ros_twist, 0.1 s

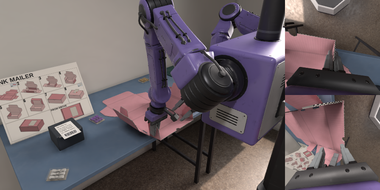R 365 -13 95, 49 35 -80, -85 -1 -53, 50. L 395 118 41, 14 2 -99, -2 100 1, 6. Base. Camera -206 669 650, 69 -56 -46, -64 -76 -3

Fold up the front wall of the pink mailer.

right_twist: {linear: {x: 0.000, y: 0.000, z: 0.000}, angular: {x: 0.00, y: 0.00, z: 0.00}}
right_gripper: {position: 0.050}
left_twist: {linear: {x: 0.013, y: 0.002, z: 0.007}, angular: {x: 0.00, y: 0.46, z: -0.03}}
left_gripper: {position: 0.000}
cmd_vel: {linear: {x: 0.000, y: 0.000}, angular: {z: 0.00}}
